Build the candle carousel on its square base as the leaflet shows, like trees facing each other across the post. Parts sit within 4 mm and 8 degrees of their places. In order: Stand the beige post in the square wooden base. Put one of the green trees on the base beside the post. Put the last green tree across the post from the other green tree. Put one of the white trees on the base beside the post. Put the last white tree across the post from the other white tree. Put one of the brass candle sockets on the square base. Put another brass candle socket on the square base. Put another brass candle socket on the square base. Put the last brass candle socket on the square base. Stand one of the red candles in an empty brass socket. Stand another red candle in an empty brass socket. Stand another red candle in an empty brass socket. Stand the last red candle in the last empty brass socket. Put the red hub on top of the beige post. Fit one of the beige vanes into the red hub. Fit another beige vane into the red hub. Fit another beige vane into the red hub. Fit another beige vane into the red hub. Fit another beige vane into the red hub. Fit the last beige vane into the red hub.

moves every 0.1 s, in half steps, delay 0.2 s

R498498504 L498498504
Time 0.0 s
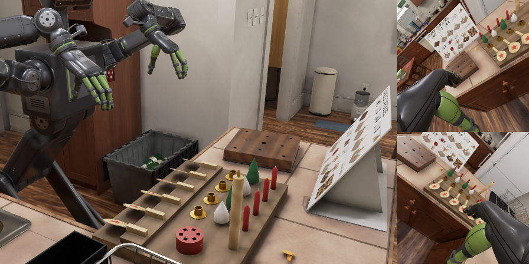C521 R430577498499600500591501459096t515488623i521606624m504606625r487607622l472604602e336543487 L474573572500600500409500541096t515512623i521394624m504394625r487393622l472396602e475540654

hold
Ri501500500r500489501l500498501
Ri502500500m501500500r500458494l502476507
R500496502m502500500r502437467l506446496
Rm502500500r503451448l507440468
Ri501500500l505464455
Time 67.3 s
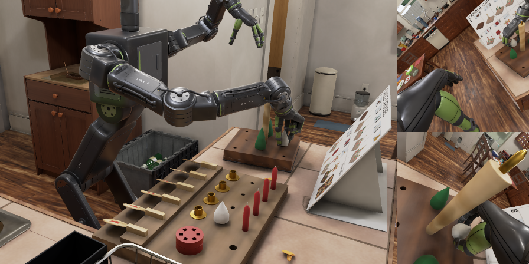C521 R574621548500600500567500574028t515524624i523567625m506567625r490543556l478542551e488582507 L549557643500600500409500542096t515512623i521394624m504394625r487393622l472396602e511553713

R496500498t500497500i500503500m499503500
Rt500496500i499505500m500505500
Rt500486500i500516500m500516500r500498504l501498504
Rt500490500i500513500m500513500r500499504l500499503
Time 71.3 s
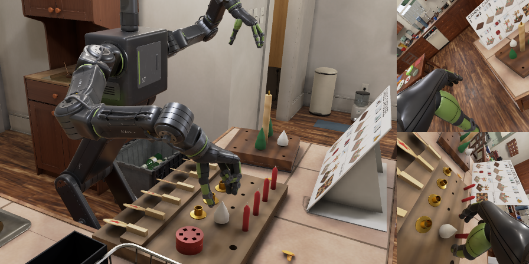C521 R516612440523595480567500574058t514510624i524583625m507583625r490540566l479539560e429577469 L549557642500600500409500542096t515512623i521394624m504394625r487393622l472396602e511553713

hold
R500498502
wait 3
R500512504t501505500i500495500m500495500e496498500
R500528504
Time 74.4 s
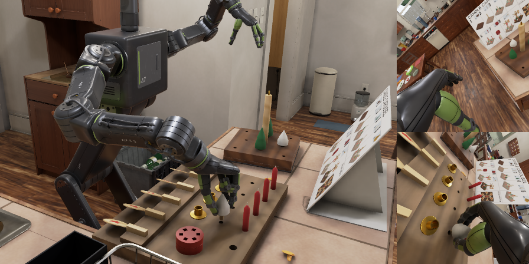C521 R516618442523595479567500574028t515523624i524567625m506567626r490541557l478541552e428579469 L549557642500600500409500542096t515512623i521394624m504394625r487393622l472396602e511553713

R525472598500494500500
R526478608500492500500e498492498
R526482608500492500500e506496500
R522484609500494500500e512504501
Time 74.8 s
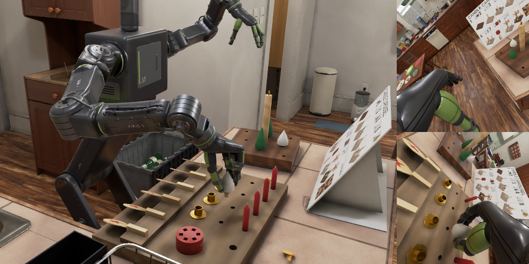C521 R520612458523595480564500577028t515523624i524567625m506567626r490542556l478542551e426578469 L549557642500600500409500542096t515512623i521394624m504394625r487393622l472396602e511553713

R516488609500494500500e512504501
R510490610502492500500
R502490610502492500500
R492492611500494500500
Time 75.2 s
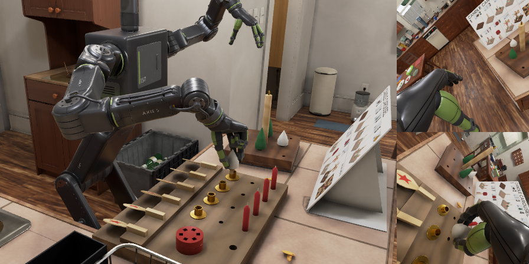C521 R525609482524595480560501580028t515523624i524567625m506567626r490542556l478542551e428578469 L549557642500600500409500542096t515512623i521394624m504394625r487393622l472396602e511553713

R484492611500494500500
R478494610500494500500
R474496608500494500500
R477496606502494500500
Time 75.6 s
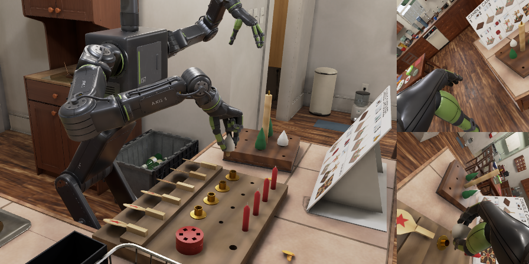C521 R523607506525595481556501583028t515523624i524567625m506567626r490542556l478542551e431579469 L549557642500600500409500542096t515512623i521394624m504394625r487393622l472396602e511553713

R485496601502494500500
R502498590500494500500
R522500579500494500500
R547502569502494500500e584508530
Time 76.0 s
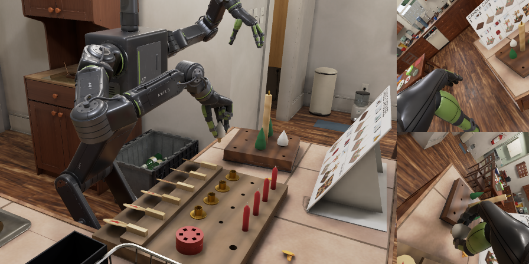C521 R518607529526595483553501585028t515523624i524567625m506567626r490542556l478542551e439581471 L549557643500600500409500542096t515512623i521394624m504394625r487393622l472396602e511553713

R569504563502494500500
R582506558500496500500
R584508554500496500500
R570512549500496498500
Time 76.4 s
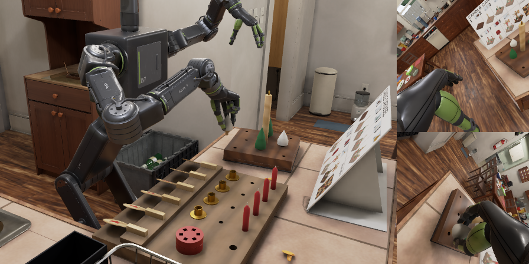C521 R528608545526595484549501587028t515523624i524567625m506567626r490542556l478542551e457583478 L549557643500600500409500542096t515512623i521394624m504394625r487393622l472396602e511553713

R549518543500496498500
R526524528
R509526515
R500516506
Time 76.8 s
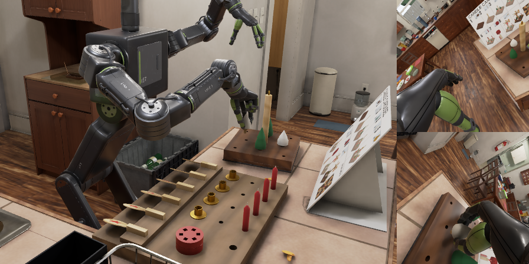C521 R543611557526595484546502589028t515523624i524567625m506567626r490542556l478542551e472585489 L550557643500600500409500542096t515512623i521394624m504394625r487393622l472396602e511553713

hold
hold
hold
hold
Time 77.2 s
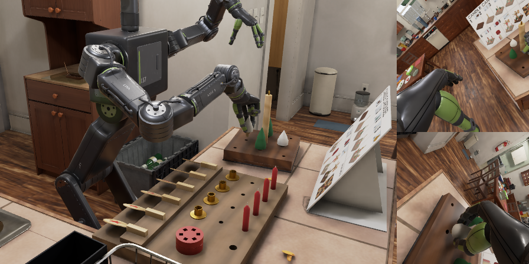C521 R545615559527595484546502589028t515523624i524567625m506567626r490542556l478542551e474587491 L549557643500600500409500542096t515512623i521394624m504394625r487393622l472396602e511553713

R496498498
R496498496
R496498496
hold
hold
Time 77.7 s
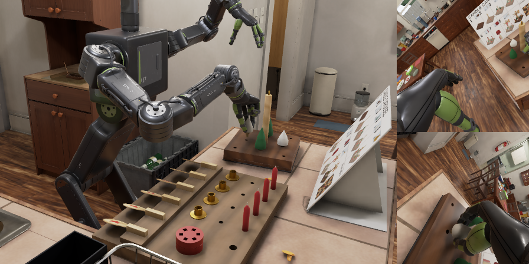C521 R545615559527595484546501589028t515523624i524567625m506567626r490542556l478542551e473587491 L549557643500600500409500542096t515512623i521394624m504394625r487393622l472396602e511553713

R494504500
R492508501
R492510501
R496508500
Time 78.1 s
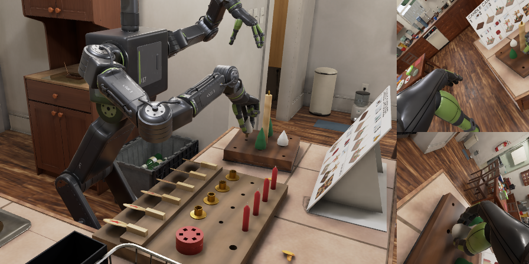C521 R544616559527595485546501589028t515523624i524567625m506567626r490542556l478542551e473588491 L549557643500600500409500542096t515512623i521394624m504394625r487393622l472396602e511553713

R500508500
R504508500
R502506500
R498504498
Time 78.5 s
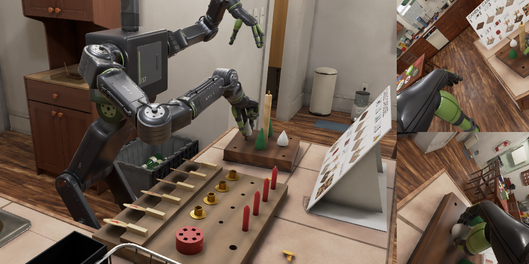C521 R544618559527595484546502589028t515523624i524567625m506567626r490542556l478542551e472589491 L549557643500600500409500542096t515512623i521394624m504394625r487393622l472396602e511553713

R496502498
hold
hold
R498506498
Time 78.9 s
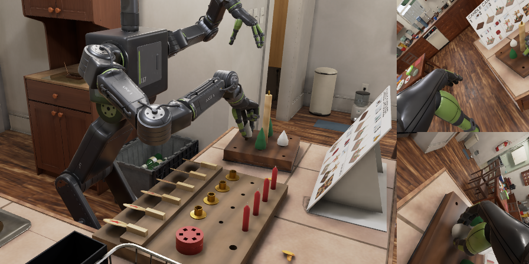C521 R544619559527595485546501589028t515523624i524567625m506567626r490542556l478542551e472590491 L549557643500600500409500542096t515512623i521394624m504394625r487393622l472396602e511553713

R498514498
R498512498
hold
hold
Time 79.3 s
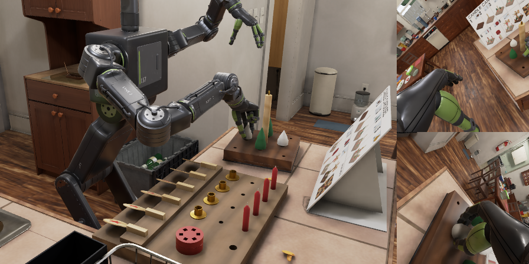C521 R544621559527595485546501589028t515523624i524567625m506567626r490542556l478542551e472591491 L549557643500600500409500542096t515512623i521394624m504394625r487393622l472396602e511553713

Rt501516496i499492498m500492497r500501499
Rt500505499i500497499m500497499r500501500
R498500500t500499500i500501500m500501500r500499500
Rt500497500i500503500m500503500r500499500
Rt500496500i500505500m500505500
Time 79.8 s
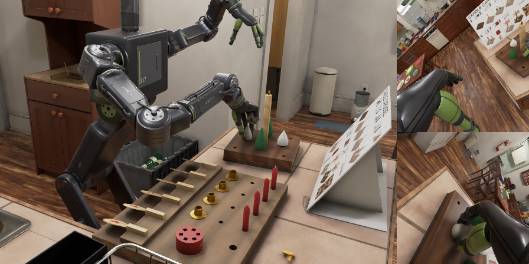C521 R545621559527595485546501589030t515522624i524567625m507567626r490543556l478542551e472591491 L549557643500600500409500542096t515512623i521394624m504394625r487393622l472396602e511553713

Rt500491500i500512500m500511500r500499504l500499501
Rt500494500i500509500m500509500l501498505
Rt500498500r500499507l500499504
Rm500501500l500499502
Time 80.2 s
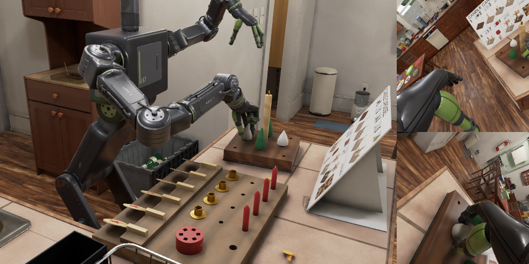C521 R545622559527595485546501589046t515515625i524576626m507576626r490541558l478541552e472591491 L549557643500600500409500542096t515512623i521394624m504394625r487393622l472396602e511553713

R496498498r500500504l500500502
R496496498
R498480498r500500502
R498462498l500500502
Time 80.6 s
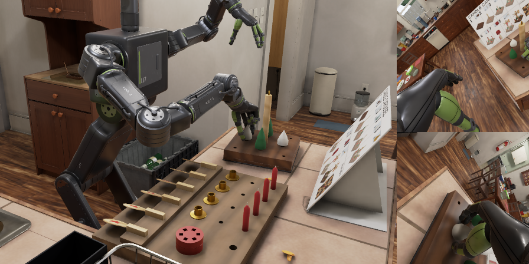C521 R544622559527595485546501589049t515515625i524579625m507579626r490540565l478540556e472591491 L549557643500600500409500542096t515512623i521394624m504394625r487393622l472396602e511553713

R496448500
R496440498
R491444491l501499501
R485452483
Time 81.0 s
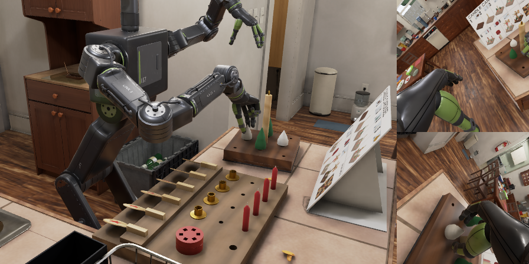C521 R544613559527595484546501589049t515515625i524579625m507579626r490540566l478540558e473588491 L549557643500600500409500542096t515512623i521394624m504394625r487393622l472396602e511553713

R468464472
R451472465500504502500
R443480458502506502500
R447486454502508504500
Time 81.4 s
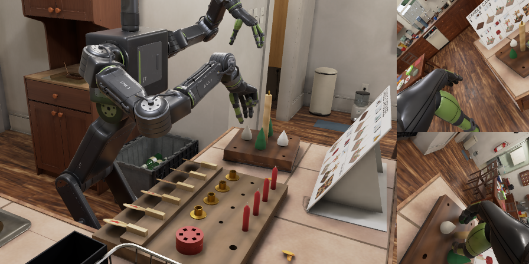C521 R540604555527595484547502588049t515515625i524579625m507579626r490540566l479539559e472583488 L549557643500600500409500542096t515512623i521394624m504394625r487393622l472396602e511553713

R462492447502510506500
R482496441504512506500e456490473
R501502426504516506500
R512504409507520508500
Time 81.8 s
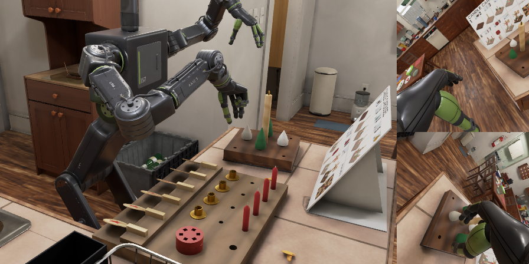C521 R531602544523596485552501585049t515515625i524579625m507579626r490540566l479539559e461582480 L549557643500600500409500542096t515512623i521394624m504394625r487393622l472396602e511553713

R509508399509524509500
R503510398509528509500
R493514402511530509500
R486516411511532509500
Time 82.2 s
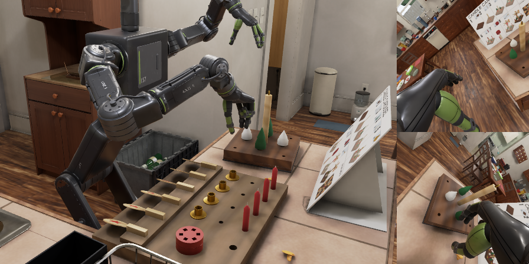C521 R533604524514598487566501575049t515515625i524579625m507579626r490540566l479539559e452580475 L549557643500600500409500542096t515512623i521394624m504394625r487393622l472396602e511553713

R480520417513532509500
R479524423513532509500
R481528435511530507500
R484532447510524505500
